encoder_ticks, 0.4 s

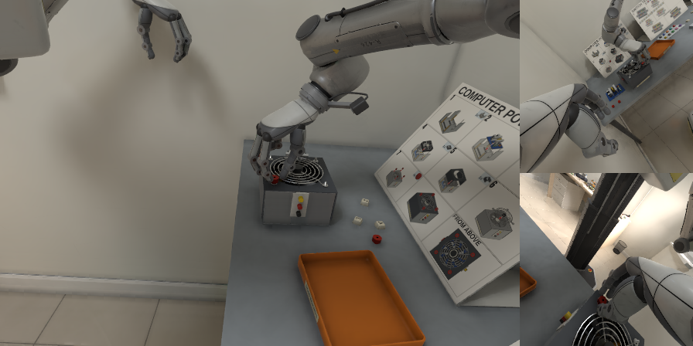R joints 63 47 -84 104 113 -67 -90, 465 -132 114, -4 2 -100, -84 55 4, 17, tips 16 33 134, 25 66 135, 7 68 135, -11 46 60. L joints 14 39 -4 133 65 -94 -9, 502 257 270, 0 -1 -100, -56 83 0, 49, tips 13 -18 134, 25 -84 135, 6 -84 135, -11 -84 131. Torso joints 849. Base. Camera -1 -447 438, 69 52 -50, 63 -77 7
2766,2586,1094,3229,3329,1290,1021,17,16,33,134,25,66,135,7,68,135,-11,46,60,2213,2496,2002,3566,2787,978,1942,49,13,-18,134,25,-84,135,6,-84,135,-11,-84,131,849,0,0,2048

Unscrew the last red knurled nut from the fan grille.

2712,2721,1038,3396,3078,1672,1570,22,15,31,134,25,69,135,7,70,136,-11,45,68,2214,2497,2002,3565,2787,977,1942,49,13,-18,134,25,-84,135,7,-84,135,-11,-84,131,849,0,0,2048
